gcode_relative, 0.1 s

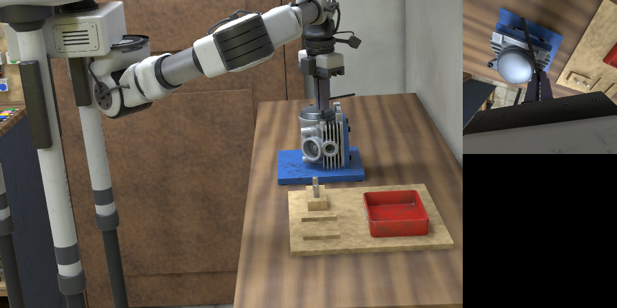R 662 139 177, 0 0 -100, 58 -82 0, 4. Base. Camera 628 -1573 657, -10 94 -32, 99 8 -8

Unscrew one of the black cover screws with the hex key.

G91 G1 X0.0 Y0.0 Z0.0 A0.0 B0.0 C-12.7 S0.0
